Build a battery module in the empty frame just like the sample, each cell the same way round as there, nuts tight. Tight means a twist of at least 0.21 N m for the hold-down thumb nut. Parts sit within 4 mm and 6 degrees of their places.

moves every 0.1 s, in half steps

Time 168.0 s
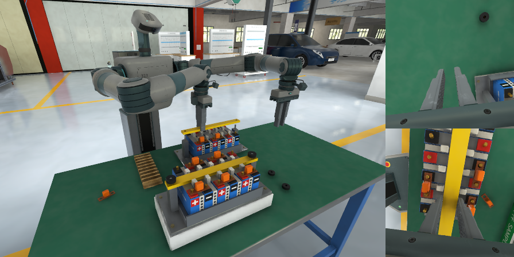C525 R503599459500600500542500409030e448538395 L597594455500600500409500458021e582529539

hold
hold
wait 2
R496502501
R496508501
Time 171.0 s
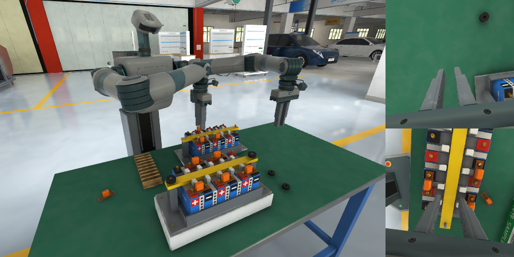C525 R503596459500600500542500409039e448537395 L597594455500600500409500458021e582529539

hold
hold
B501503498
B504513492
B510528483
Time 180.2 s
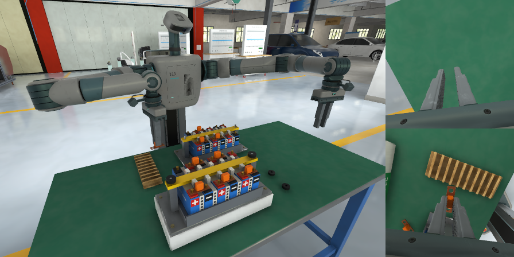C525 R455601426499600500442500581013e373539406 L642594449500600500403500476021e626530533

R606462594502510499500
R606462594502510499500
R606464594502510499500
R606464594501510497500e679458481
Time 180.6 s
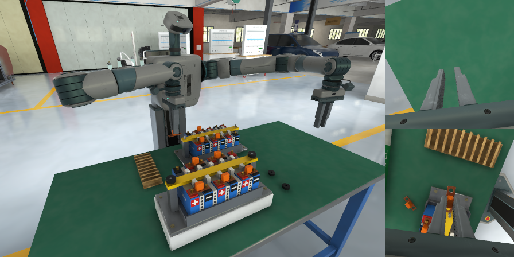C525 R475594443499600500447500585013e402533397 L642594449500600500403500476021e626531533

R606466596501508497500e676456492
R606470594501508497500e674456507
R606474596502508499500
R606478594502510499500
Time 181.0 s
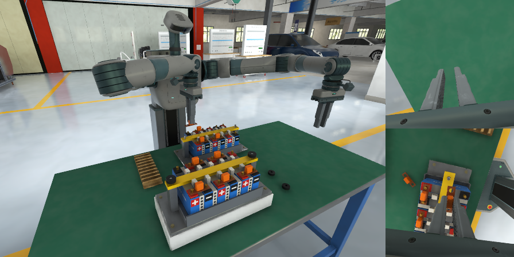C525 R494589459499600500452500587013e432525397 L642594449500600500403500476021e626530533

R606482594499510498500
R606490596499510498500
R604502595499508498500
R594522585501506497500
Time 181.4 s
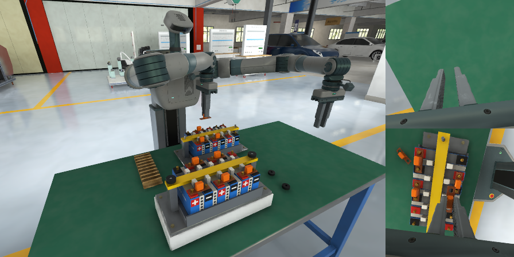C525 R512588475499600499457500590013e461521405 L642594449500600500403500476021e626530533

R579542571501504497500e603522547
R553550548
R527548527
R508532512
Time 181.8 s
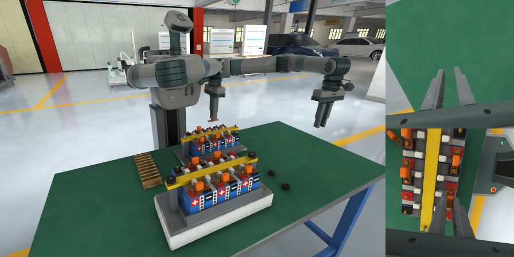C525 R521595483499600500458500591013e475524412 L642594449500600500403500476021e626530533

R499516504
hold
R498500501
hold
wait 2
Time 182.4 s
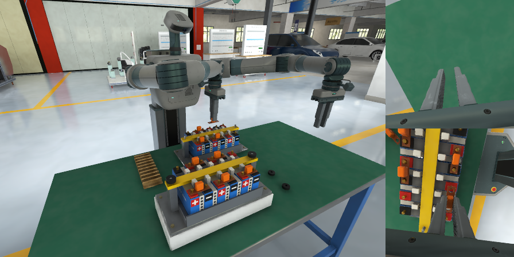C525 R521597483500600500458500591013e476526412 L642594449500600500403500476021e626530533

hold
R494498500
hold
hold
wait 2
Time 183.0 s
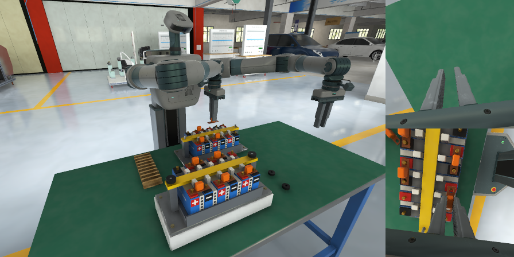C525 R521597483500600500458500591013e476526412 L642594449500600500403500476021e626530533

R498510501
R498520501500502500500
R499524503
R499522503
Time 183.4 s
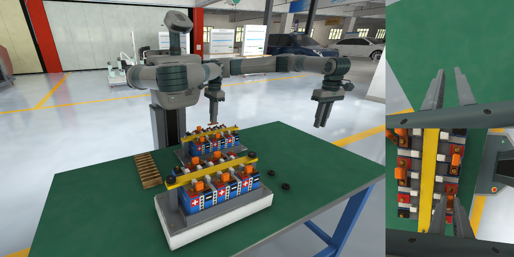C525 R521600483500600500458500591013e476528412 L642594449500600500403500476021e626530533

R499518503
R498516501
R496516501
R496516501
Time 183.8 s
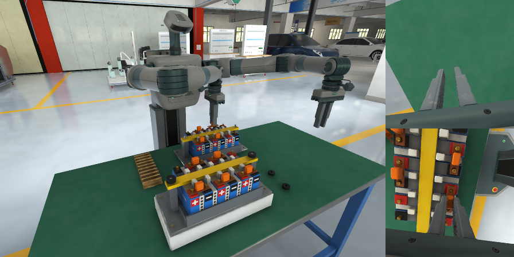C525 R521604483500600500459500591013e476530412 L642594449500600500403500476021e626530533

R496514501
R498512501
hold
hold
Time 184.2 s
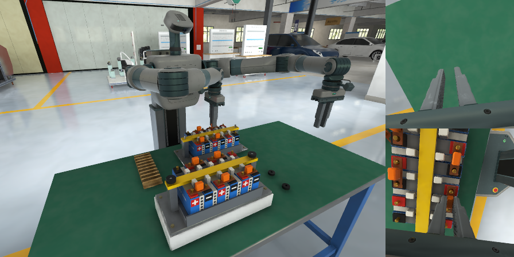C525 R521606483500600500458500591013e477532412 L642594449500600500403500476021e626530533

hold
R498498501500500500510
R498492501500500500508
R496478501
R496458499
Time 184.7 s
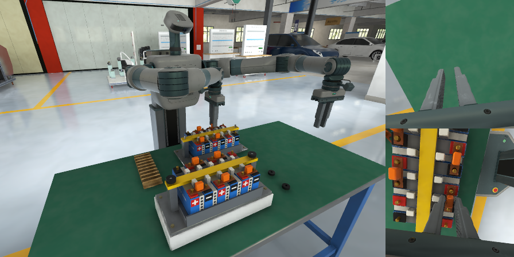C525 R521605483500600500458500591021e477531412 L642594449500600500403500476021e626530533

R495436491500498500500
R493424479500494500500
R488428449500484500500
R483446421500474500513
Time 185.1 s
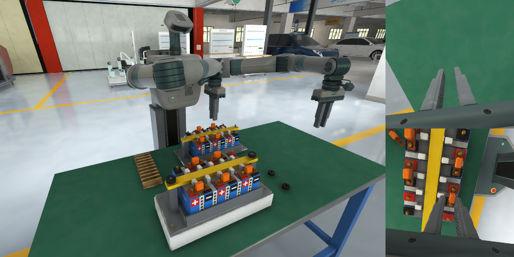C525 R521594480500600500455500589021e473524410 L642594449500600500403500476021e626530533

R479468395500466500500
R477488383500460500500
R473504376500456500500
R475512376500454500500
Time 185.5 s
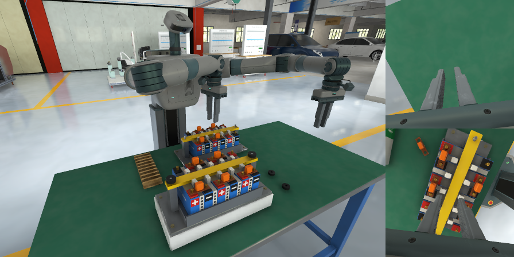C525 R518590461500600501437499578034e456527403 L642594449500600500403500476021e626530533

R476522378497454499500
R477532381497454499500e414534475
R476546386498454501500
R478558392498454501500
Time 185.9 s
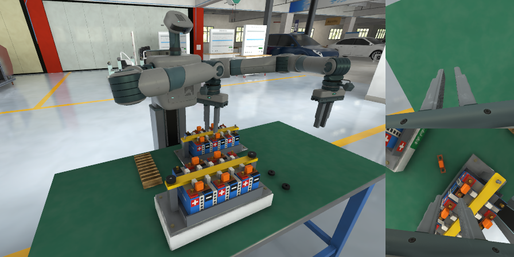C525 R514595441500600501418500558034e441533397 L642594449500600500403500476021e626530533

R480574406498454501500
R483590419497456499500
R486600442499460498500
R489600459499468498500
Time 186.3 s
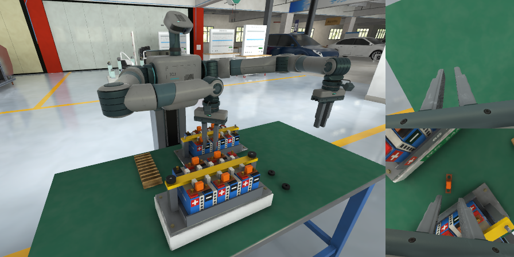C525 R512609426500600501406500535034e432543396 L642594449500600500403500476021e626530533

R493584479498478501500
R497562490
R497534499
R498514501
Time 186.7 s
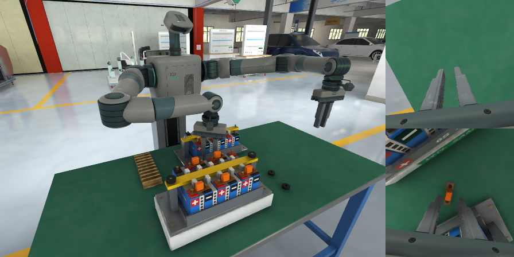C525 R511621423499600500403499526034e431550396 L642594449500600500403500476021e626530533

hold
hold
hold
R500518500501504497500
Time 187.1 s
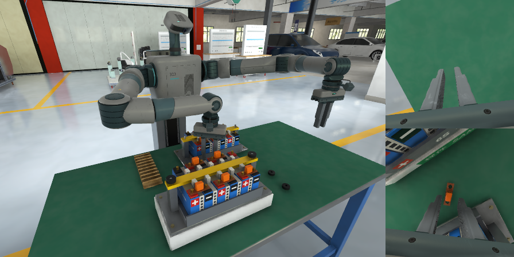C525 R511622423500600500403500526034e431551396 L642594449500600500403500476021e626530533

R502536499501506497500
R502550499
R500548500500504500500
R498536501
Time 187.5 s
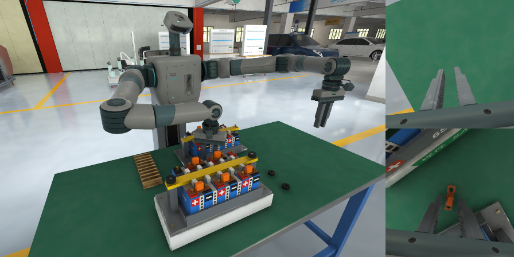C525 R512630423500600500404500529034e431555396 L642594449500600500403500476021e626530533

R498522501
R498510501
R498504501499500498466
R498500501
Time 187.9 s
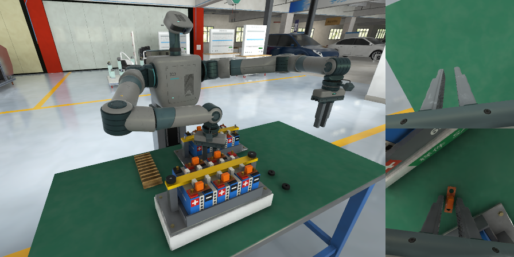C525 R512632423500600500404500529014e431557397 L642594449500600500403500476021e626530533

R498496501
hold
hold
hold
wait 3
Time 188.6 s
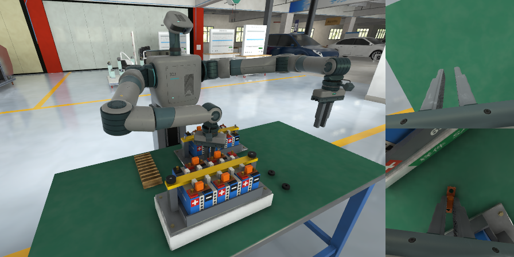C525 R512632423501600500404501529013e431557397 L642594449500600500403500476021e626530533

R496478501
R499454503500502500500
R505422509500510500500e511454496
R512400519500520500500e522442497
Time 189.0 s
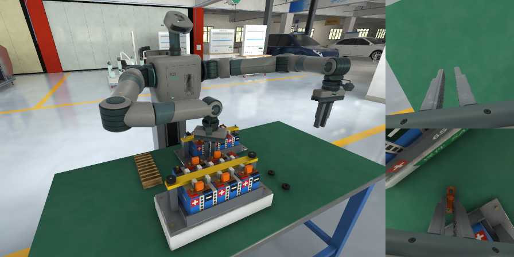C525 R512624424501600500405501532013e431554396 L642594449500600500403500476021e626530533

R523392533500532500500e535436499
R531396545501540502500
R541408556501544502500
R550418564500546500500
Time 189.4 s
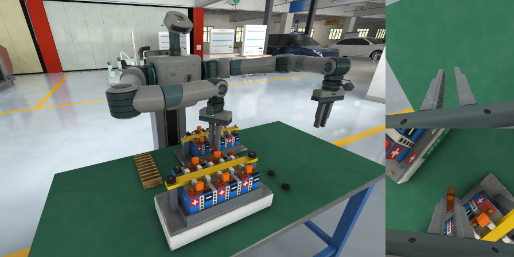C525 R517609430500600500413500550013e439543397 L642594449500600500403500476021e626530533

R554428571500546500500
R558436576500546500500
R561442579502546499500
R562448583502546499500
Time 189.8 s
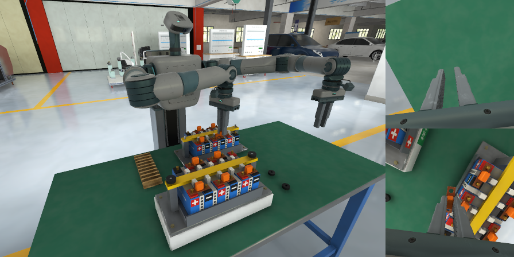C525 R528596444500600500432500574013e453536401 L642594449500600500403500476021e626530533

R565456584499544498500
R563468585500542500500
R558490576500536500500
R550510564500530500500
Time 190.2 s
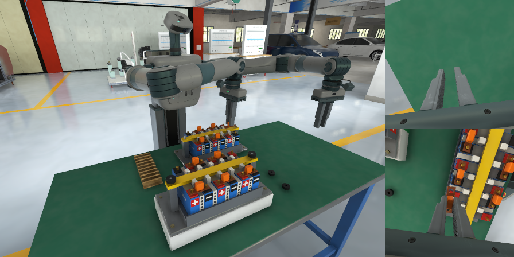C525 R539592458499600500452500588013e469531408 L642594449500600500403500476021e626530533

R533528544501520497500
R517534526
R504526511499504498500
hold
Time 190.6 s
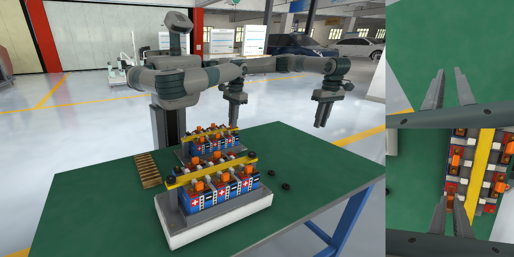C525 R543597462500600500458500591013e475533411 L642594449500600500403500476021e626530533

hold
hold
hold
hold
R498508501
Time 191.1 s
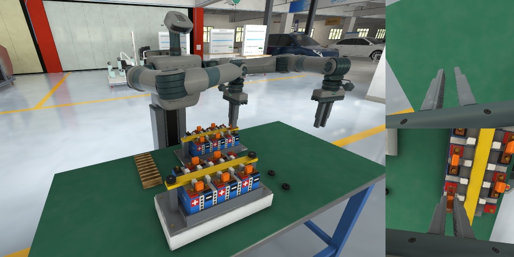C525 R543598462500600500458500591013e475533411 L642594449500600500403500476021e626530533

R500518500502500499500
R500524500
R500522500
R498520501
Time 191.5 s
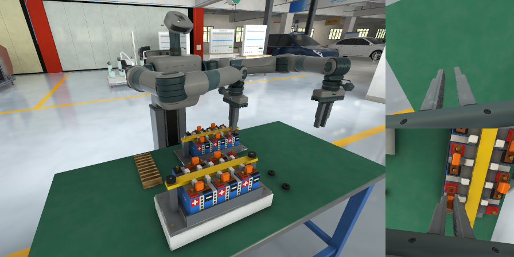C525 R543601462500600500458500591013e475536411 L642594449500600500403500476021e626530533

R496516501
R496516501
R496514501
R498514501
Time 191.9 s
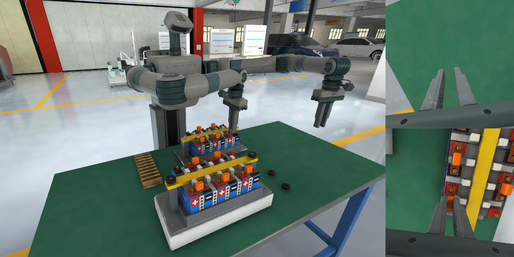C525 R543604462500600501458500591013e475538410 L642594449500600500403500476021e626530533

R498512501
hold
hold
hold
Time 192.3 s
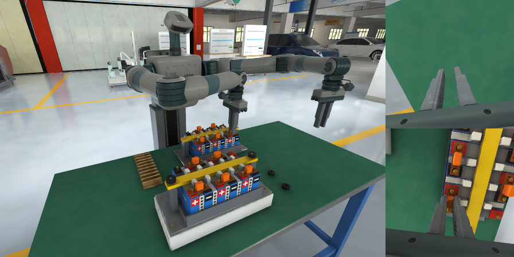C525 R543606462500600501458500591013e475539410 L642594449500600500403500476021e626530533

R497496503500502500510
R497492503500502500508
R496476501
R497458499
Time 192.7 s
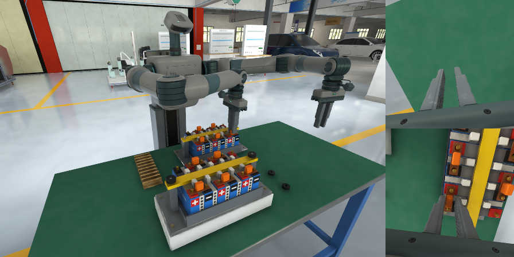C525 R543604462500600501458500591021e475538410 L642594449500600500403500476021e626530533

R502438493499498498500
R510428484499494498500
R528442462500486500500
R545466437500478500529
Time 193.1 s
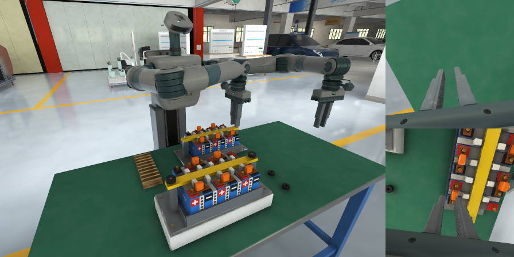C525 R546594458500600500454500589026e475532411 L642594449500600500403500476021e626530533

R560496418500470500500
R568520405500464500500
R571538400498460501500
R572548397497458499500
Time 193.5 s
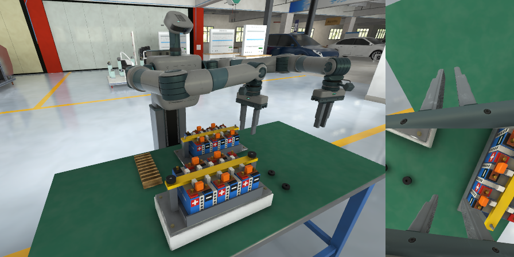C525 R556596445499600501439499579050e478534412 L642594449500600500403500476021e626530533

R571554400497456499500
R570560402497456499500
R566568405497458499500
R564576410499458496500
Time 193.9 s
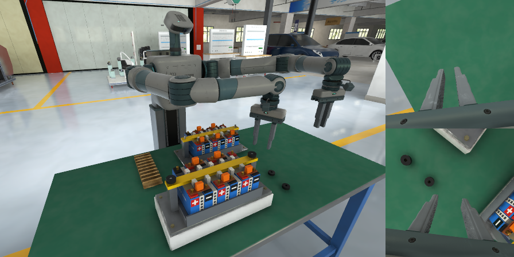C525 R569606428499600501421498561050e485540417 L642594449500600500403500476021e626530533

R555582422497462497500
R543586438497468497500
R527574460497480497500
R514560477497488499500
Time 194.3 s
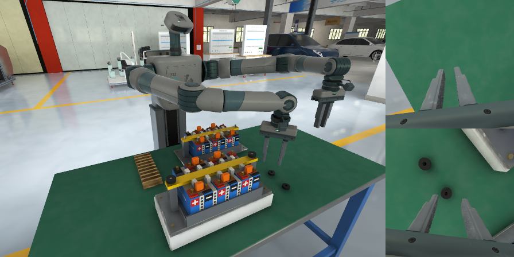C525 R578621416500600501411499545050e492548423 L642594449500600500403500476021e626530533

R505536490
hold
hold
hold
hold
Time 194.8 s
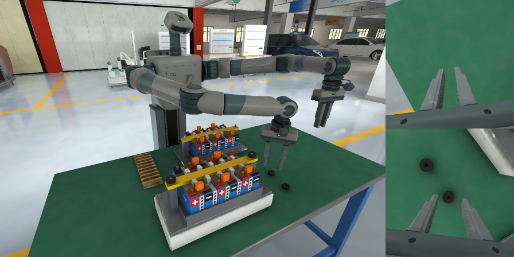C525 R579624415500600500410500543050e493551425 L642594449500600500403500476021e626530533

hold
R499516503
R503534503
R501548504
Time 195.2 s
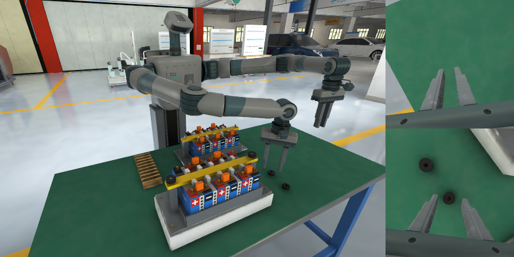C525 R579627415500600500410500543050e494552425 L642594449500600500403500476021e626530533

R501548502
R498534501
R496522501499500498500
hold
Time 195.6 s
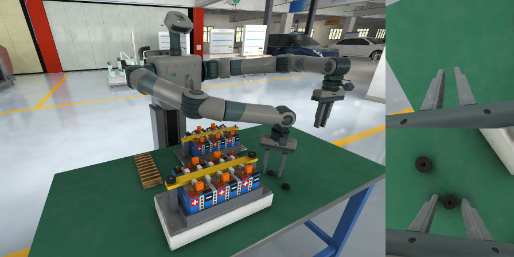C525 R579634415500600500410500543050e495556427 L642594449500600500403500476021e626530533

R496502501499500498460
R498498501500500500460
R498496501500500500464
hold
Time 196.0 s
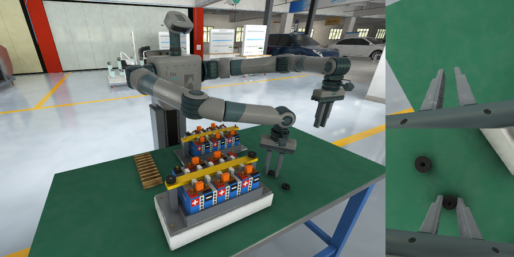C525 R579634415500600500410500543029e495556427 L642594449500600500403500476021e626530533

R496496501
hold
hold
R496496501
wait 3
R496496501
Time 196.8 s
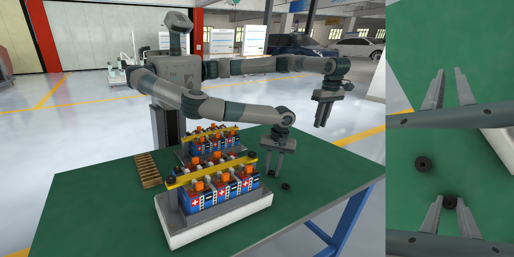C525 R579634415500600500410500543029e495556427 L642594449500600500403500476021e626530533

hold
hold
R497476503
R493454504
R474428510500490500500
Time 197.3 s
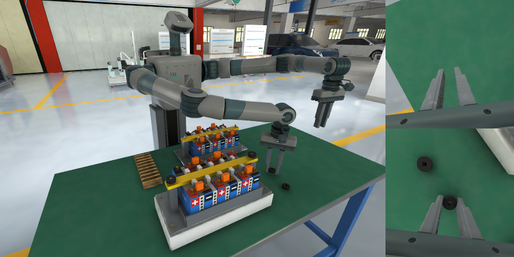C525 R579630416500600500410500543029e494554426 L642594449500600500403500476021e626530533

R451416518500478500500
R424412526500458500500
R404420535502440499500
R389430542503424501500
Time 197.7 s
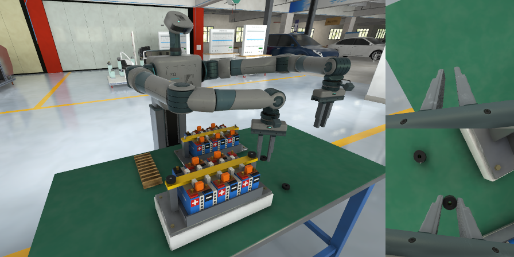C525 R567616420501600499402502519029e483546415 L642594449500600500403500476021e626530533

R382438544503418501500
R379444547501414504500
R379448547501412502500
R377452548501412502500
